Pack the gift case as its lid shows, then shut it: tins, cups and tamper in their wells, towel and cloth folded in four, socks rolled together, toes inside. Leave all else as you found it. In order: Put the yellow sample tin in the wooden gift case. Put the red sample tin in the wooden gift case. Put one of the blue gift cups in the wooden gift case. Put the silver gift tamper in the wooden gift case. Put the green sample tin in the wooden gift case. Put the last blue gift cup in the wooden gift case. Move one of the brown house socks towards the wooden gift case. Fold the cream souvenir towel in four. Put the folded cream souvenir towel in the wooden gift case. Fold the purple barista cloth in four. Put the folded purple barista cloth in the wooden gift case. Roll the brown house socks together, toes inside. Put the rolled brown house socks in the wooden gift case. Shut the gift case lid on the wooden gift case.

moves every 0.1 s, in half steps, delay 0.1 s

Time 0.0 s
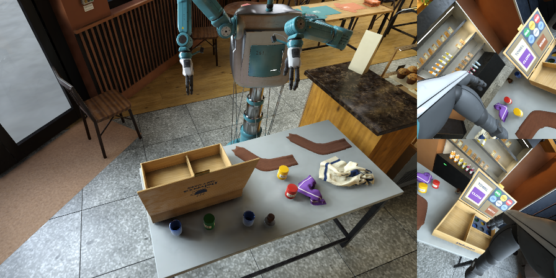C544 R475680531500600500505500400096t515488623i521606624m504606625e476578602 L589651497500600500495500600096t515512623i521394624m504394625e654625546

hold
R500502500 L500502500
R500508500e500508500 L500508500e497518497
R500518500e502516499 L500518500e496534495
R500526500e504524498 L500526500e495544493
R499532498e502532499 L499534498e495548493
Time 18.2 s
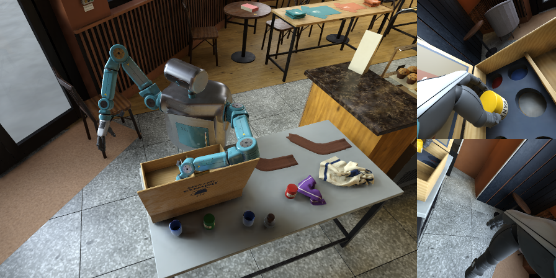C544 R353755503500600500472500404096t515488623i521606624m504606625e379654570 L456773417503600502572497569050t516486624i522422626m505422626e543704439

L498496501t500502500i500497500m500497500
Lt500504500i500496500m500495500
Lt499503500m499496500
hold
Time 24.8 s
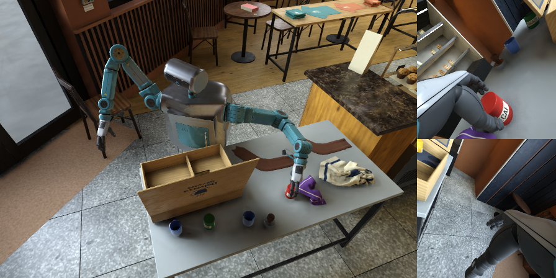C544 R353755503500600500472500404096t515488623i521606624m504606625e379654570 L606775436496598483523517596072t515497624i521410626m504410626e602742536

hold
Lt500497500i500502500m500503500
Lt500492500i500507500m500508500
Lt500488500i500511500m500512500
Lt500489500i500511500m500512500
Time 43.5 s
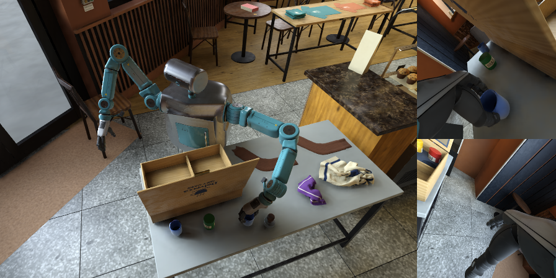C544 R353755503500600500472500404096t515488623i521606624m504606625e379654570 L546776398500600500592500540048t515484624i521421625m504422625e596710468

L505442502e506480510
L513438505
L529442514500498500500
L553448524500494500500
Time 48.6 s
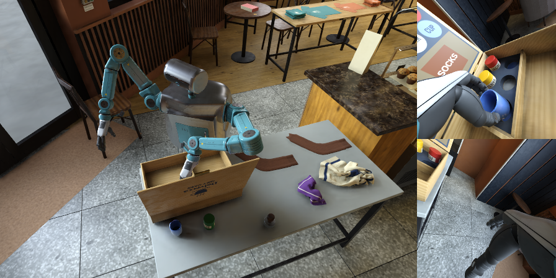C544 R353755503500600500472500404096t515488623i521606624m504606625e379654570 L470767442499600500539500592048t515484624i521421625m504422625e546694442

L500516500
L498518501
L500518500t502484498m501504499
L500518500
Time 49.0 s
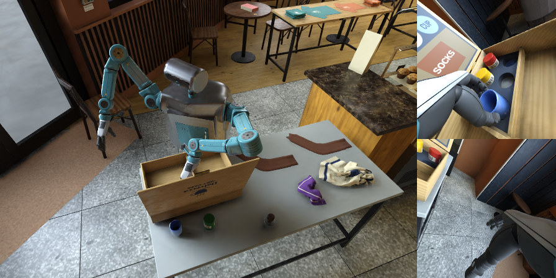C544 R353755503500600500472500404096t515488623i521606624m504606625e378654570 L470771442499600501539500592048t515484624i521421625m504422625e545695441

L500516500
L500512500
hold
hold
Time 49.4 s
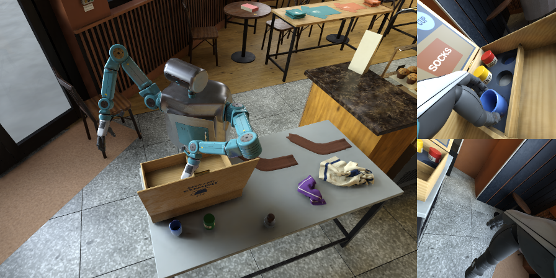C544 R353755503500600500472500404096t515488623i521606624m504606625e378654570 L470774442499600500539500592048t515484624i521421625m504422625e544698440

L500500500
hold
hold
Lt501492499i499506499m500502499
Lt499500500i500501500m500500501
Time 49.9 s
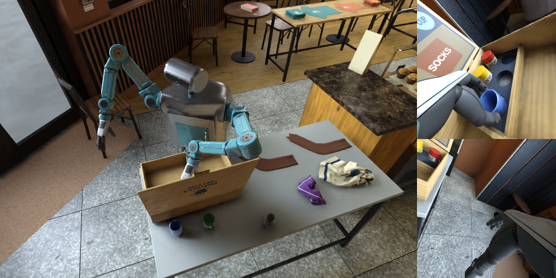C544 R353755503500600500472500404096t515488623i521606624m504606625e378654570 L470774442499600500539500592048t515484624i521421625m504422625e544698440

Lt500501500i500499500m500499500
Lt500501500i500498500m500498500
Lt500501500i500498500m500497500
Lt500502500i500497500m500497500
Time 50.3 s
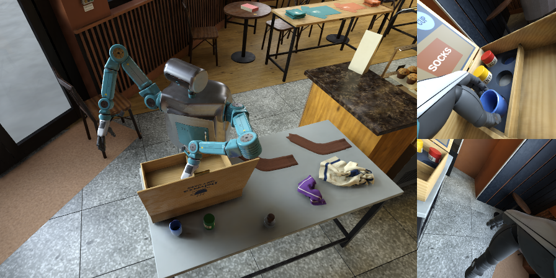C544 R353755503500600500472500404096t515488623i521606624m504606625e378654570 L470774442499600500539500592051t515486625i521420625m504421625e544698440

Lt500504500i500497500m500497500
Li500498500
Lt500502500
Lm500499500
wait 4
L500492500t500497500i500502500m500501500
L500480500t500492500i500505500m500502500
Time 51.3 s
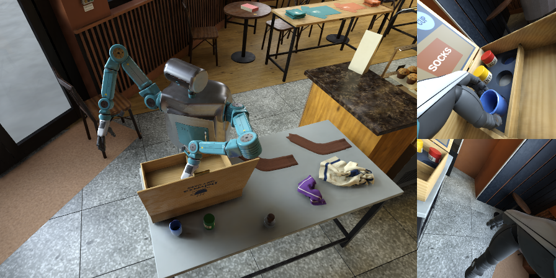C544 R353755503500600500472500404096t515488623i521606624m504606625e378654570 L470774442499600501539500592059t515490625i521417625m504417625e544698440

L500464500500502500500t500498500i500502500m500501500
L504450498500504500500t500501500
L512446493500510500500i500498500e535462516
Re504500498 L523450488500520500500i500499500e555466523
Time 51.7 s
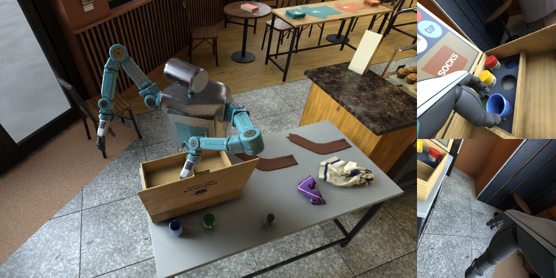C544 R353755503500600500472500404096t515488623i521606624m504606625e378654570 L471767442499600500540500591053t515487625i521419625m504418625e547694442

L534456482499528498500
L544462480499534498500
L558474483499536498500
L571482484500536500500
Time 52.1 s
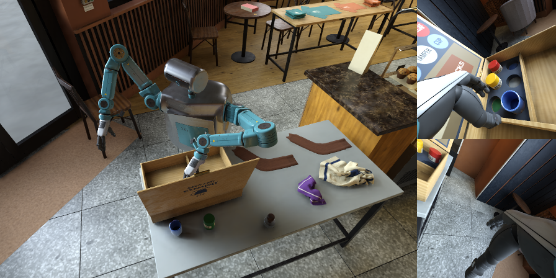C544 R353755503500600500472500404096t515488623i521606624m504606625e379654570 L477757439500600500557500582055t515488625i521418625m504418625e562689447

L584490489500536500500
L593494494500536500500
L597498499500536500500e601544584
L598498501499532498500
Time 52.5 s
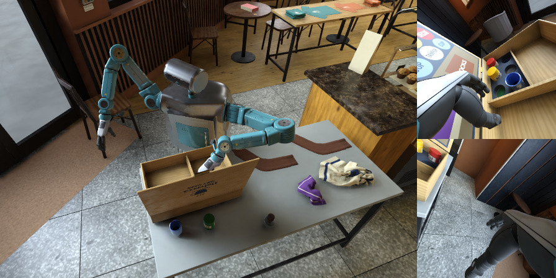C544 R353755503500600500472500404096t515488623i521606624m504606625e379654570 L497754436499600500579501562055t515488625i521418625m504418625e586695460

L598498507499524498500
L597502516501514497500
L598500522
L599500526e542578602
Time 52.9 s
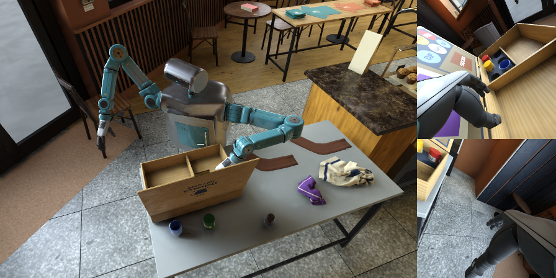C544 R353755503500600500472500404096t515488623i521606624m504606625e378654570 L518754438499600500587501549055t515488625i521418625m504418625e603707480

L598500529e531582602
L598500529499498498500e513578594
L599500531e503570592
L598502529501498497500e497556583
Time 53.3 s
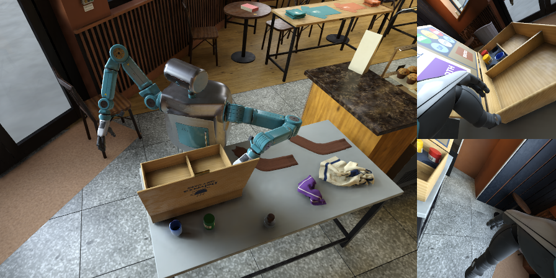C544 R353755503500600500472500404096t515488623i521606624m504606625e379654570 L539754445499600499587502550055t515488625i521418625m504418625e609724501

L596502517501496497500e491544562
L592502499503490497500e493526540
L582502468501484497500e498506512
L571504442500478496500e504486483
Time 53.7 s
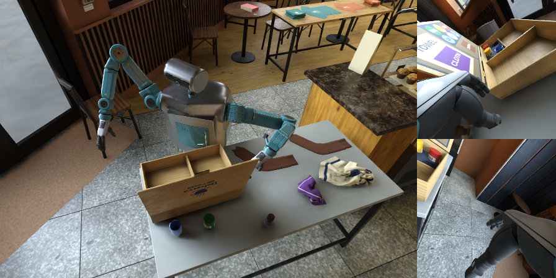C544 R353755503500600500472500404096t515488623i521606624m504606625e378654570 L559755447498600500584501554055t515488625i521418625m504418625e608735516

L565504426501474497500e506476467
L560504419501474497500e506476463
L546504418499474498500
L531506418499476498500
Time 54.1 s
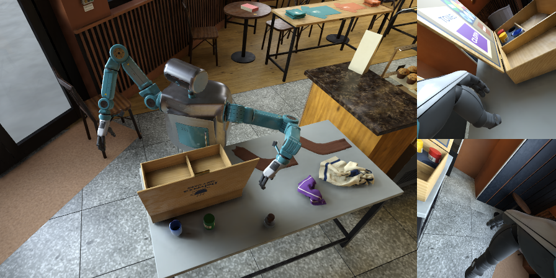C544 R353755503500600500472500404096t515488623i521606624m504606625e379654570 L572756431499600500573500569055t515488625i521418625m504418625e609731511

L514508419499482498500
L501508419499484498500
L493510421499484498500
L491510421497486499500
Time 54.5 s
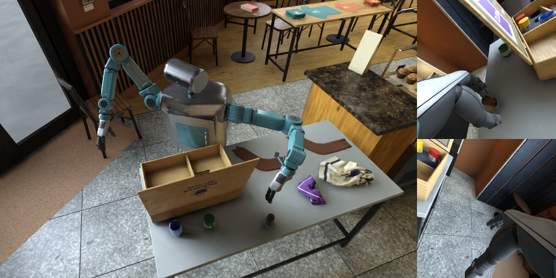C544 R353755503500600500472500404096t515488623i521606624m504606625e379654570 L575757416499600501564500577055t515488625i521418625m504418625e609723500

L491514426497488499500
L490516435499488498500
L491524452499488498500
L492528471498490501500
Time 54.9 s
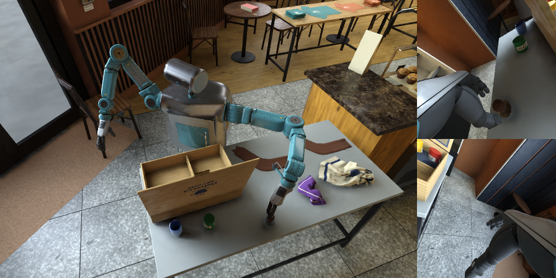C544 R353755503500600500472500404096t515488623i521606624m504606625e379654570 L573760400500600501556500583055t515488625i521418625m504418625e606714488

L496524484498494501500
L497518493
hold
hold
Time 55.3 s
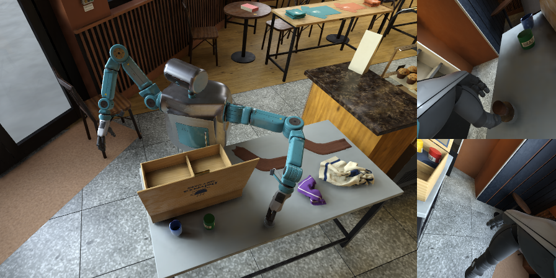C544 R353755503500600500472500404096t515488623i521606624m504606625e379654570 L572765396500600500552500585055t515488625i521418625m504418625e605712484

hold
L500508500t500498500i500501500
L500516500t500493500i500504500m500502500
L501524502t500498500i500501500m500501500
L501530502t500493499i500505500m500503500
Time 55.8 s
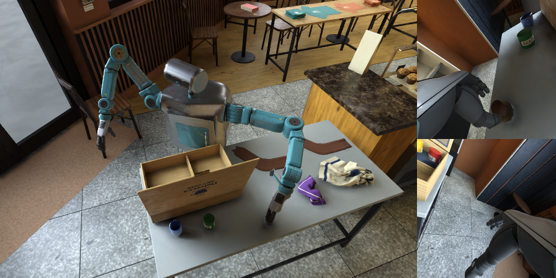C544 R353755503500600500472500404096t515488623i521606624m504606625e379654570 L572767396500600500552500585052t515486625i521420625m504418625e605712484

L500532500t500502500i499500500m500502500
L500528500t500502500i500499500m500501500
L500522500i500498500
L500516500
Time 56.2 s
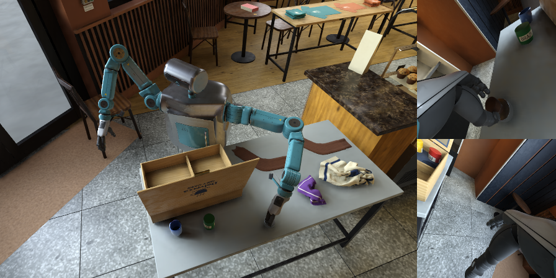C544 R353755503500600500472500404096t515488623i521606624m504606625e379654570 L572773396500600500552500585048t515484624i521421625m504421625e605713483

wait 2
L500500500
hold
Lt500497500i500503500m500503500
Lt500491500i500508500m500508500
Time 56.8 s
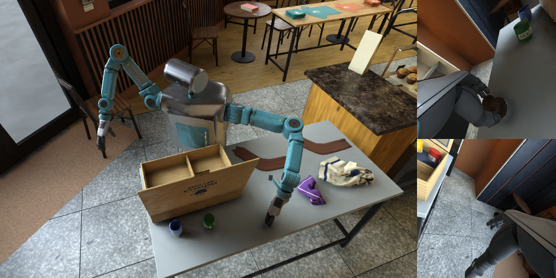C544 R353755503500600500472500404096t515488623i521606624m504606625e379654570 L572775396500600500552500585050t515485624i521421625m504421625e605713483

Lt500488500i500512500m500512500
Lt500489500i500512500m500512500
Lt500497500i500502500m500501500
Lt501491498i500503499m500499499
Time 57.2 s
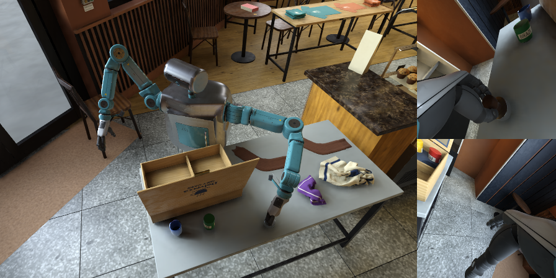C544 R353755503500600500472500404096t515488623i521606624m504606625e379654570 L572775396500600500552500585029t515476625i521432626m504433625e605713483

Lt502481494i499509497m500502498
Lt502477492i499513495m500505497
Li499514495m500505498
Lt502477493i500518495m500508498
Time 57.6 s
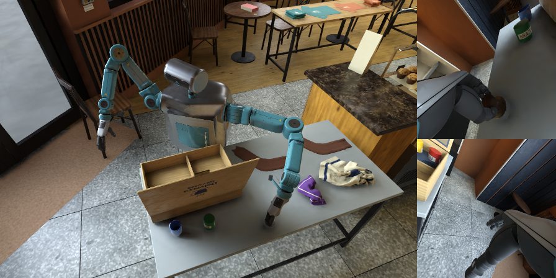C544 R353755503500600500472500404096t515488623i521606624m504606625e379654570 L572775396500600500552500585026t515473624i521431625m504432624e605713483

hold
hold
hold
L498490501
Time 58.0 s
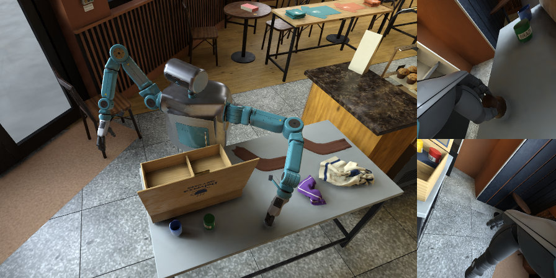C544 R353755503500600500472500404096t515488623i521606624m504606625e379654570 L572775396500600500552500585026t514473624i522432625m504434624e605713483

L498480501
L501460502
L501444508
L503436523500504500500
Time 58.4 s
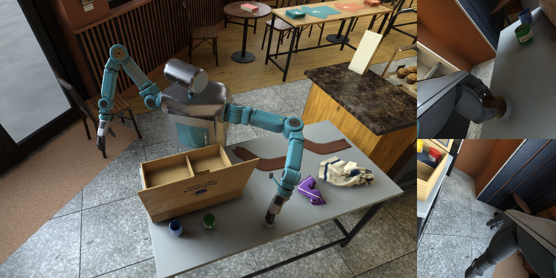C544 R353755503500600500472500404096t515488623i521606624m504606625e379654570 L572770396500600500552500585026t514473624i522432625m504433624e605713484

L503438540500508500500
L505446560500514500500
L507452579500520500500
L506456588500522500500
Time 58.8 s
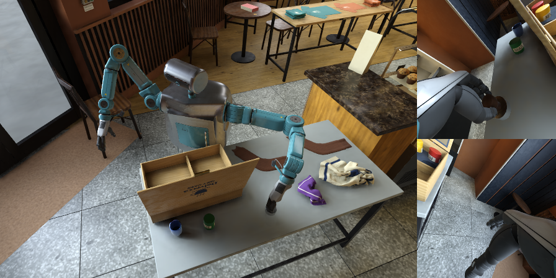C544 R353755503500600500472500404096t515488623i521606624m504606625e379654570 L573758406500600499559500581026t514473624i522432625m504433624e608716492

L502458590502522499500
L492464590503524501500
L480472588503526501500t504476492e502532547
L464480586502526499500e499532539
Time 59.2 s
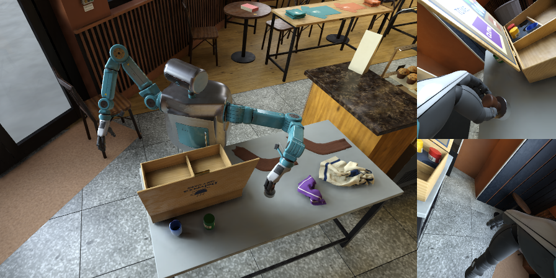C544 R353755503500600500472500404096t515488623i521606624m504606625e379654570 L573750426500600499571500570026t514473624i522432625m504433624e610723505

L452486583500528500500
L442490580501528502500
L436494572503526501500
L428496547503518501500e498504496
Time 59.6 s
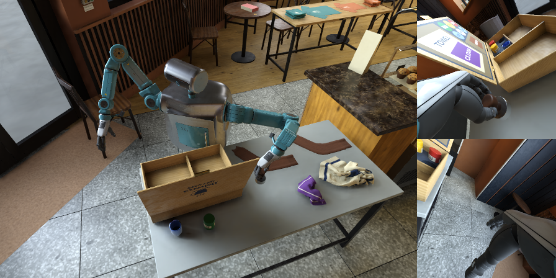C544 R353755503500600500472500404096t515488623i521606624m504606625e379654570 L564748441500600499582500557025t515473624i522432625m504433624e610729513

L420496520503512501500
L410496496
L405500481
L403500475
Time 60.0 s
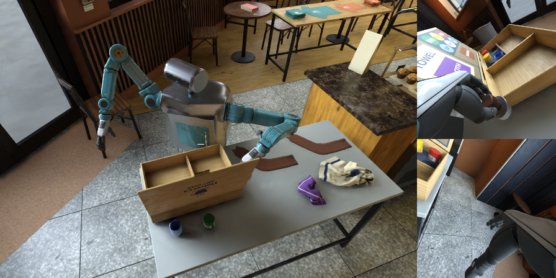C544 R353755503500600500472500404096t515488623i521606624m504606625e378654570 L545748446501600500587499549025t515473624i522432625m504434624e610726508

L403498475
L403498475
L402498473
L402498473
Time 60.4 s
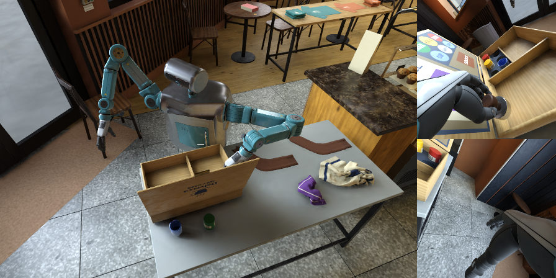C544 R353755503500600500472500404096t515488623i521606624m504606625e378654570 L525748441501600500588499548025t515473624i522432625m504434624e607713490

L401498476499496503500
L402500482499490503500e436448414
L400500487498484501500e424446415
L399500490498478501500e415448418
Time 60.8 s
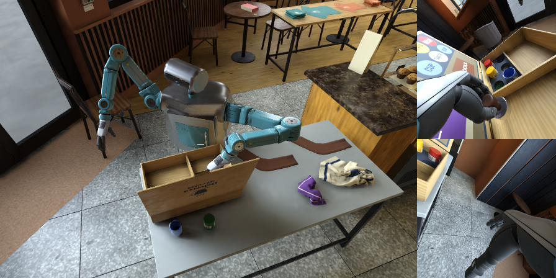C544 R353755503500600500472500404096t515488623i521606624m504606625e378654570 L504749436500600500585499552025t515473624i522432625m504434624e596702470

L399502492499476503500e407454426
L400500494499476503500e395458433
L400502494500476500500t504477492i498518494e386466439
L399502492500476500500e384472448
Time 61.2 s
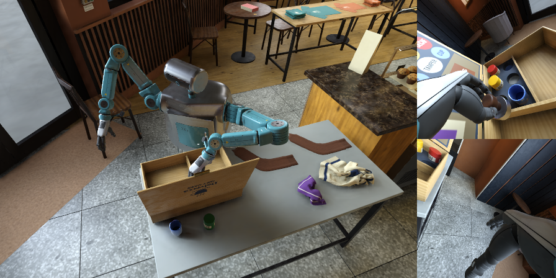C544 R353755503500600500472500404096t515488623i521606624m504606625e379654570 L482749435501600500575499566025t515473624i522432625m504434624e576691454

L402502493499476503500e386480460
L408506497499476503500e388488470
L416512500498476501500e396494478
L432524502498480501500e409506483
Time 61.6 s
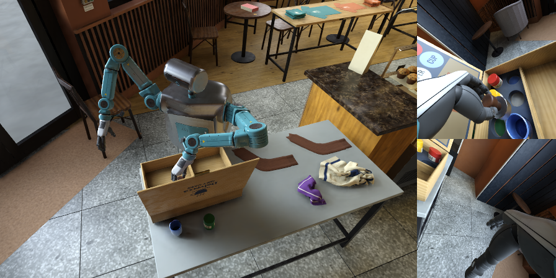C544 R353755503500600500472500404096t515488623i521606624m504606625e379654570 L464751434500600501564499577025t516473624i521432625m504434624e551687445

L448532504498482501500e426516489
L465534504500488500500e447520492
L477532503501492502500e465518495
L492532501t502477492e481514497
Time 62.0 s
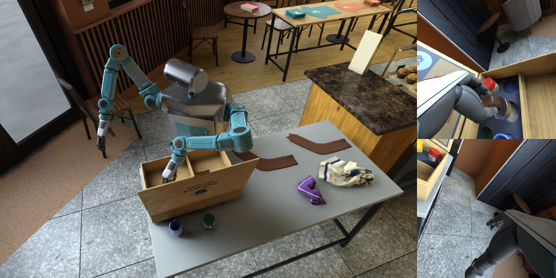C544 R353755503500600500472500404096t515488623i521606624m504606625e379654570 L452758435501600500553500585025t516473624i521432625m504434624e535690442

L498526501
L501518502
L501510502
hold
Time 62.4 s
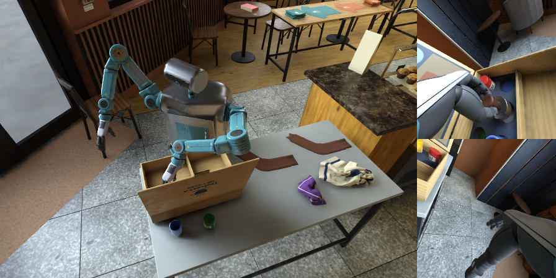C544 R353755503500600500472500404096t515488623i521606624m504606625e378654570 L450764435500600500552500586025t516473624i521432625m504434624e532693441

hold
L500498500
hold
hold
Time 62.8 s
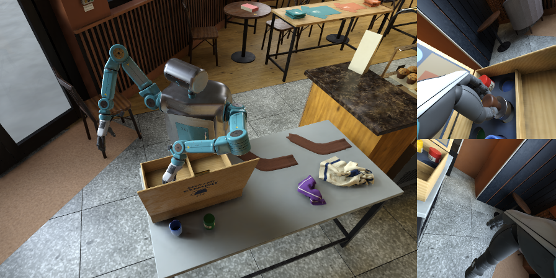C544 R353755503500600500472500404096t515488623i521606624m504606625e378654570 L450765435500600500552500585025t516473624i521432625m504434624e532693441

L501498502
L503500501t501477492
L503506501
L501512502
L501518502
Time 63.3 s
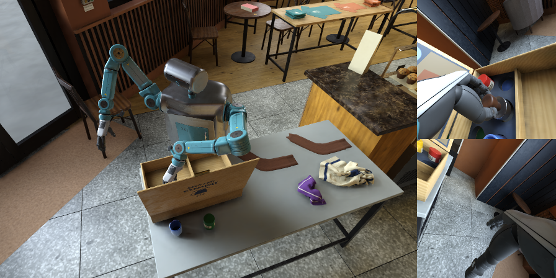C544 R353755503500600500472500404096t515488623i521606624m504606625e378654570 L451766435500600500552500586025t515473624i521432625m504434624e532694441

L501518502
L501520502
L500518500
L500514500
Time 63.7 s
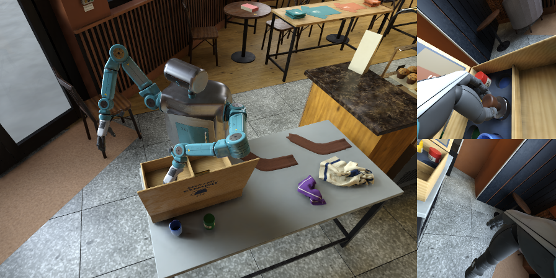C544 R353755503500600500472500404096t515488623i521606624m504606625e378654570 L451771435500600500552500585025t515473624i521432625m504434624e531697440

L500508500
L500502500t502477493m501507497
hold
hold
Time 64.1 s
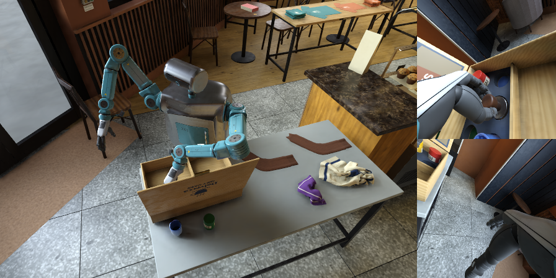C544 R353755503500600500472500404096t515488623i521606624m504606625e378654570 L451773435500600500552500585025t515473624i521432625m504434624e531699440

L500502500t501488497i499509498m501503499
Lt500499500i500499500m500500501
L500500500t500500499m500499500
Lt500501500i500498500m499498500
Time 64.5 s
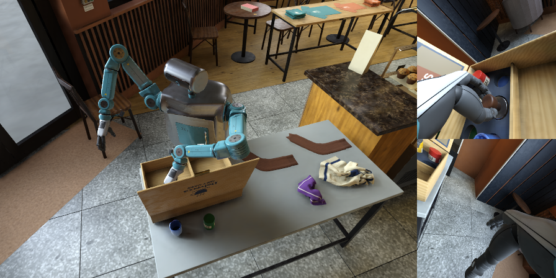C544 R353755503500600500472500404096t515488623i521606624m504606625e378654570 L451773435500600500552500585027t514475624i521432625m504434624e531699440

Lt500501500i500498500m500497500
Lt500501500i500497500m500497500
Lt501505500i500496500m500495500
Lt501505500
Lt501503500m500497501
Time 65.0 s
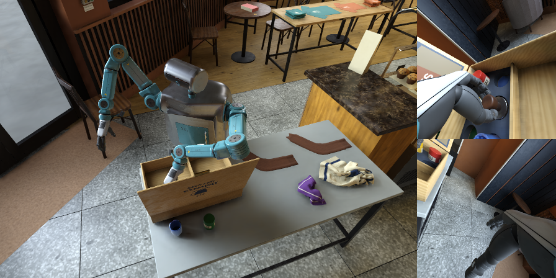C544 R353755503500600500472500404096t515488623i521606624m504606625e378654570 L451773435500600500552500585033t514477624i521429625m504430624e531699440

Lm500498501
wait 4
L500492500
L500482500
L502466499e507472506
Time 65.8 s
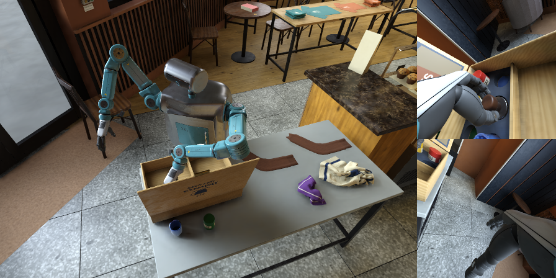C544 R353755503500600500472500404096t515488623i521606624m504606625e378654570 L451772435500600500552500585040t515481624i521426625m504426625e531698440

L504454500
L516446498
L534446494500502500500
L555450492500504500500
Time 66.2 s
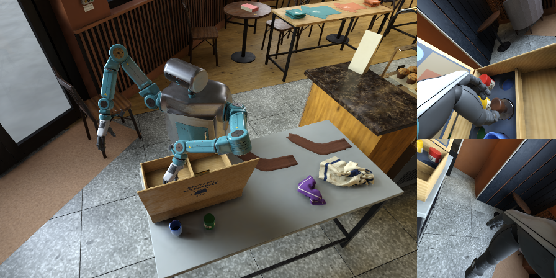C544 R353755503500600500472500404096t515488623i521606624m504606625e378654570 L452765435500600500552500585040t515481624i521426625m504426625e534692441

Re502500499 L571458494500506500500e582474516
L581468497499506498500
L586478499499506498500
L590488502500506500500
